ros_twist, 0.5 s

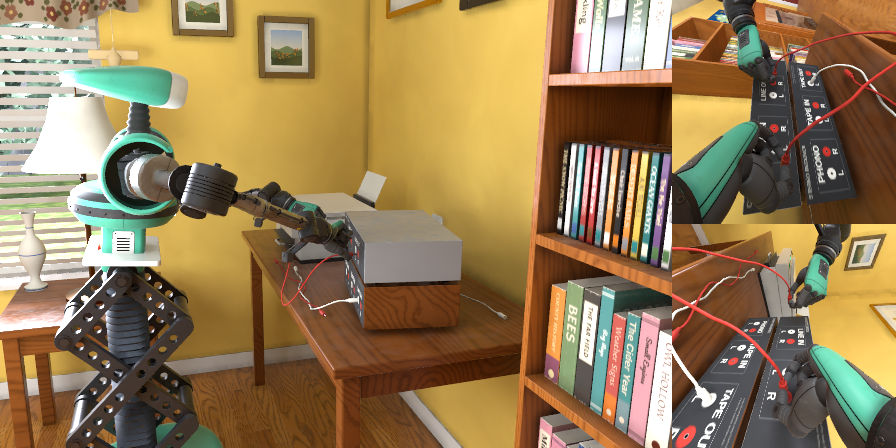R 572 -204 946, 76 2 -65, 15 97 20, 2, tips 18 34 107, 19 56 108, 7 45 63, -10 43 56, -22 41 51. L 566 36 944, 71 4 -70, -21 97 -15, 2, tips 17 -34 107, 19 -56 108, 6 -45 64, -10 -43 57, -22 -42 52. Base. Camera 47 -1669 1380, 30 93 -22, 95 -31 0

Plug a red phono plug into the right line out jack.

right_twist: {linear: {x: 0.012, y: -0.002, z: -0.001}, angular: {x: 0.00, y: 0.00, z: 0.00}}
right_gripper: {position: 0.000}
right_thumb: {thumb_x: 0.000, thumb_y: 0.000, thumb_z: 0.000}
right_index: {index_x: 0.000, index_y: 0.000, index_z: 0.000}
right_middle: {middle_x: 0.000, middle_y: 0.000, middle_z: 0.000}
right_ring: {ring_x: 0.000, ring_y: 0.000, ring_z: 0.000}
right_little: {little_x: 0.000, little_y: 0.000, little_z: 0.000}
left_twist: {linear: {x: 0.000, y: 0.000, z: 0.000}, angular: {x: 0.00, y: 0.00, z: 0.00}}
left_gripper: {position: 0.000}
left_thumb: {thumb_x: 0.000, thumb_y: 0.000, thumb_z: 0.000}
left_index: {index_x: 0.000, index_y: 0.000, index_z: 0.000}
left_middle: {middle_x: 0.000, middle_y: 0.000, middle_z: 0.000}
left_ring: {ring_x: 0.000, ring_y: 0.000, ring_z: 0.000}
left_little: {little_x: 0.000, little_y: 0.000, little_z: 0.000}
cmd_vel: {linear: {x: 0.000, y: 0.000}, angular: {z: 0.000}}
